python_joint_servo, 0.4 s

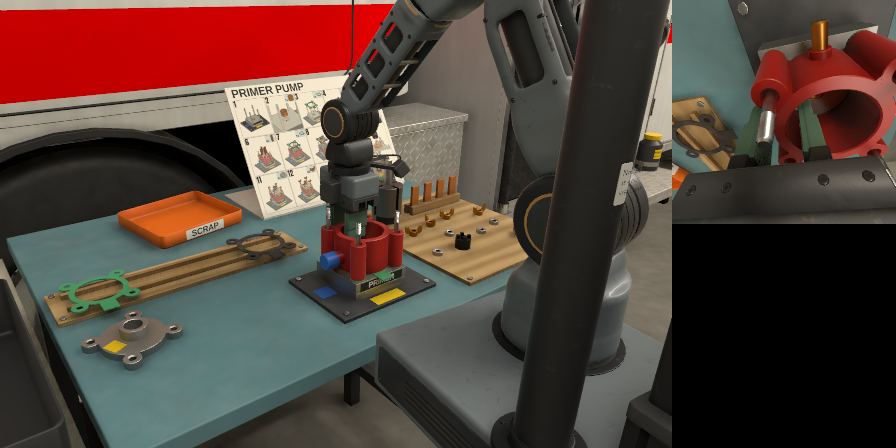R joints -13 20 120 0 40 96, 436 84 84, 0 0 -100, -99 -12 0, 28. Torso joints 509. Base. Camera -316 539 466, 80 -46 -39, -49 -87 1
arm.servo_j([-0.220, 0.350, 2.095, 0.004, 0.696, 1.671])
arm.gripper.move(0.028)
torso.move(0.509)
base.move(0.000, 0.000, 0.000)

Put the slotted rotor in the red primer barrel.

arm.servo_j([-0.216, 0.293, 2.077, 0.004, 0.772, 1.668])
